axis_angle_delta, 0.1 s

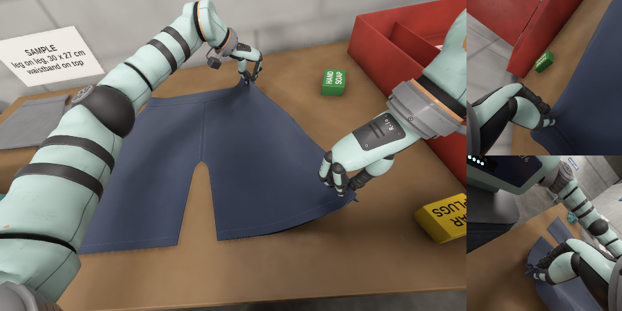R 446 -1 899, 0 0 -100, -46 89 0, 0, tips 13 30 105, 18 42 106, 4 43 106. L 761 265 849, 12 6 -99, -60 80 -2, 0, tips 12 -28 105, 18 -40 105, 3 -41 105. Base. Head 26 32. Camera 258 40 1177, 53 37 -76, 41 -90 -15

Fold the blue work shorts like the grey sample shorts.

right position: -0.6 1.3 2.8; rotation: 0.72 0.69 0.08 0.2; gripper: 0.0; thumb: 0.6 4.2 -2.7; index: -0.4 -2.7 -1.7; middle: 0.0 -1.4 -0.9
left position: -0.2 0.5 1.2; rotation: 0.55 0.77 -0.34 0.1; thumb: 0.7 -4.3 -2.6; index: -0.4 2.7 -1.7; middle: 0.1 1.2 -0.8
base: 0.0 0.0 0.0
head: -0.1 0.1
